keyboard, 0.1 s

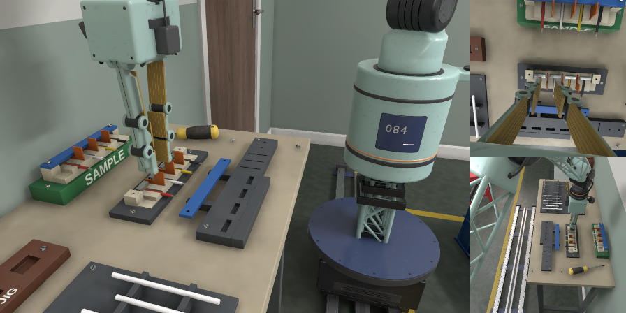R -142 255 509, 0 100 0, 37 0 93, 31. Base. Camera 336, -1 46 89, 100 2 0

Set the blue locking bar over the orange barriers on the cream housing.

> d7 r1 e7
